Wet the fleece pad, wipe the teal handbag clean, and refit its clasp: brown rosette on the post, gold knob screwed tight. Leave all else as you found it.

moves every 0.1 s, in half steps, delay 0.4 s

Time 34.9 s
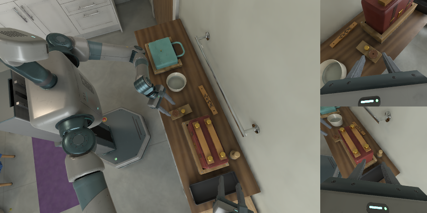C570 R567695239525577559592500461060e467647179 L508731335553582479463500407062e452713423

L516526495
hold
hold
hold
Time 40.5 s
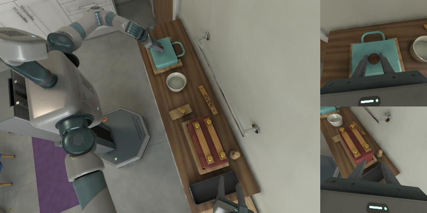C570 R567695239525577559592500461060e467647179 L493726445554582518532500405045e390690484

L498508500
L498506500
L498504500
hold
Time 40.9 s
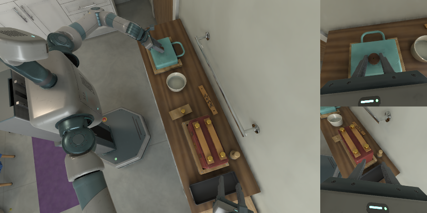C570 R567695239525577559592500461060e467647179 L493728446555582518532500405045e390691483

hold
L496500500
L496502500
L498504502e500494502
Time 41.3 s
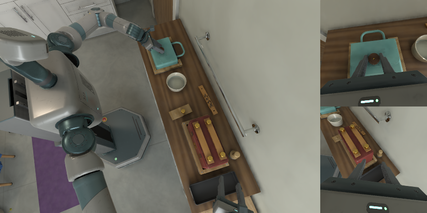C570 R567695239525577559592500461060e467647179 L493730446555582518532500405045e390692483

hold
L498500502
hold
hold
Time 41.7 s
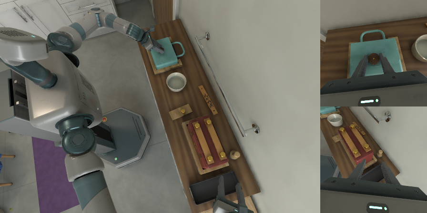C570 R567695239525577559592500461060e467647179 L493730445555582518532500405045e389692483

L498502500
L498506500
hold
L498504502500500500515
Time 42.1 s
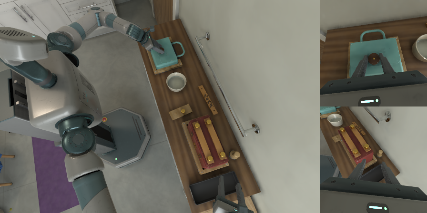C570 R567695239525577559592500461060e467647179 L493731446555582518532500405045e389691483

hold
hold
hold
hold
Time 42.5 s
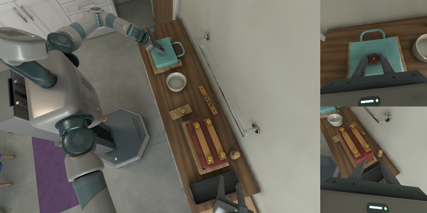C570 R567695239525577559592500461060e467647179 L493731445555582518532500405047e389691483

hold
L498478494
L500460484500502500500
L509454456500506500500
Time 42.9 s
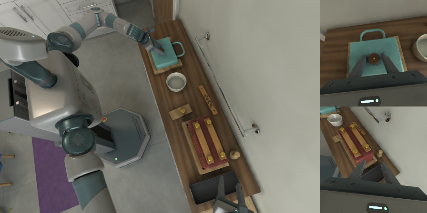C570 R567695239525577559592500461060e467647179 L493732446554582518532500405060e389691483

L518466427500510500500
L525482397500514500500
L530490375500518500500
L532496363500520500500
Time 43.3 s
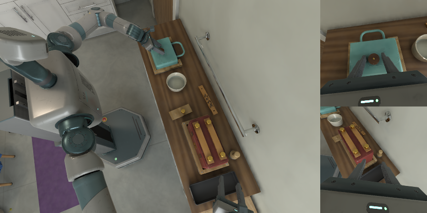C570 R567695239525577559592500461060e467647179 L493729445554582518532500405060e390691483

L534498357500520500500e612538439
L534500357500520500500e612532433
L533502355500520500500
L532502357500520500500
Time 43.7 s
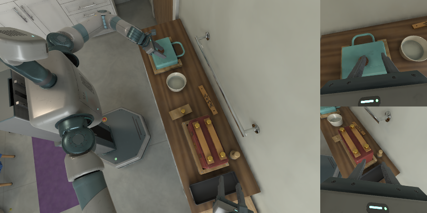C570 R567695239525577559592500461060e467647179 L498725428556582514524500403060e407696476

L533504355498520500500e603524415
L534506357498520500500e602498425
L534508357498520500500e598492423
L532508357500520498500e595490419
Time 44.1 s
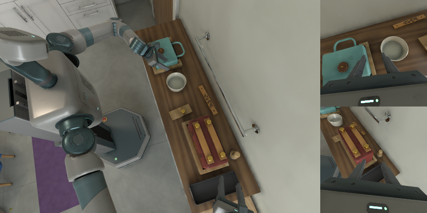C570 R567695239525577559592500461060e467647179 L503725407557582509514500401060e420700468

L532510357500520500500e593480421
L532512357500520500500e587480417
L532514359498520500500e579484410
L530516361498520500500
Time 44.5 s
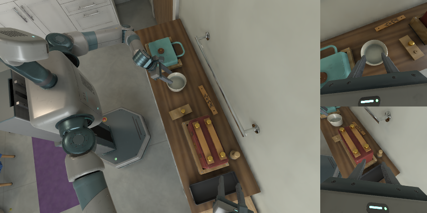C570 R567695239525577559592500461060e467647179 L509726384557582502503500400060e437702455

L530516365498520498500
L524512385500516498500
L519510411500514498500
L510504446
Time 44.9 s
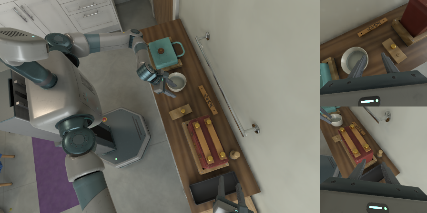C570 R567695239525577559592500461060e467647179 L514729361557582496492501400060e451699441

L503502476498504500500
hold
hold
L498498500
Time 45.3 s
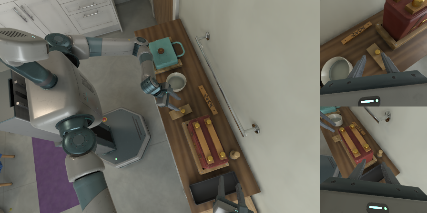C570 R567695239525577559592500461060e467647179 L519731341557582491483501401060e460700426

hold
L506506498500500500488
L516524499
L528542497500500500488
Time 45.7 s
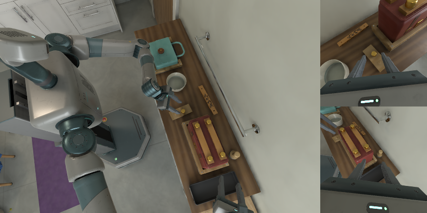C570 R567695239525577559592500461060e467647179 L519732338556582489481500402060e460700424

L534550495
L534550493
L530544495
L522534497
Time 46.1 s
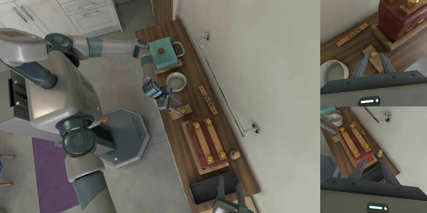C570 R567695239525577559592500461060e467647179 L521734337556582489481500402043e460701423

L512520498
hold
hold
hold
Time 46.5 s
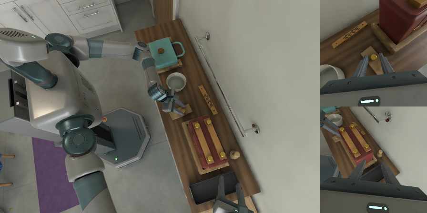C570 R567695239525577559592500461060e467647179 L526741336556582489481500402043e459703422

L498498502500500500460
L498498502500500500460
L498498502500500500460
L498496502500500498490
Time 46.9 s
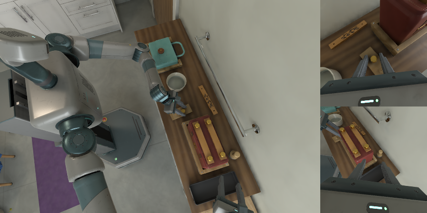C570 R567695239525577559592500461060e467647179 L528744336556582489481500402043e459704421

L498496502500500498490
L498498500500500500490
L498498500
hold
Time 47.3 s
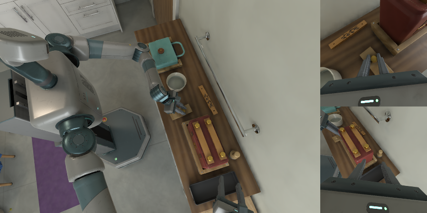C570 R567695239525577559592500461060e467647179 L528744336556582489481500402025e459704421

hold
hold
hold
L496476506
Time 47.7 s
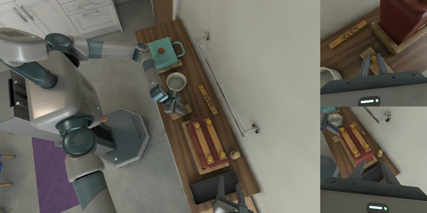C570 R567695239525577559592500461060e467647179 L528744336556582489481500402025e459704421

L494458514
L489444538500496498500
L482446565500492500500
L475452595500488500500
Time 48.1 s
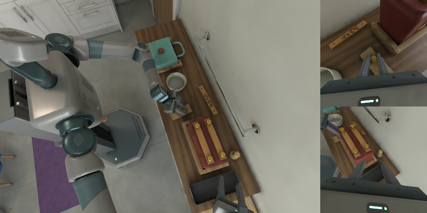C570 R567695239525577559592500461060e467647179 L528744336556582489481500402025e459704421

L470456617500484500500
L468462629500482500500e459478591
L466468635500482500500
L466472637500482500500
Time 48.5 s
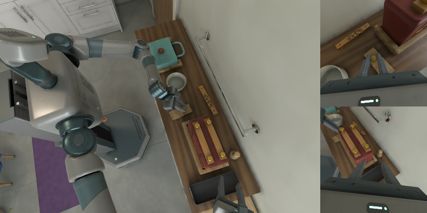C570 R567695239525577559592500461060e467647179 L527737341557582490483500401025e459701425

L466478637500482500500
L466480637500482500500
L464482637502482500500
L464480637502482500500e425474586
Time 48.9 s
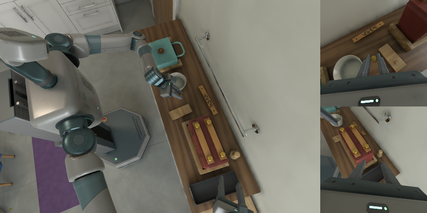C570 R567695239525577559592500461060e467647179 L522731360557582495492500400025e453698439

L464482637502482500500e421470584
L466480637500482500500
L466482639500482500500
L464482637500482500500
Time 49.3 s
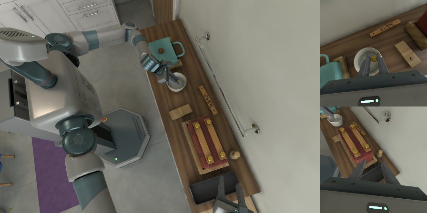C570 R567695239525577559592500461060e467647179 L517728382558582500501499400025e441696455

L464484639500480500500
L464486637500480500500
L466490639500480500500e406464555
L464498637502482500500e404462551
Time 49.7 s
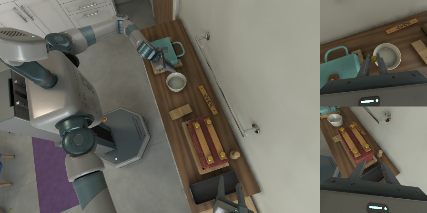C570 R567695239525577559592500461060e467647179 L512725407557582507513500401025e424690471

L466504631502484500500
L471508609500486500500
L477508583500488500500
L484504552
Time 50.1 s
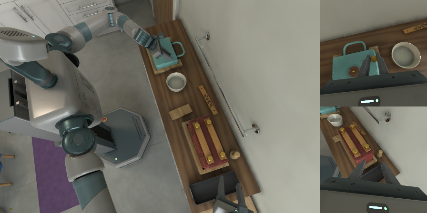C570 R567695239525577559592500461060e467647179 L506723429556582513523500403025e408685481

hold
hold
hold
hold
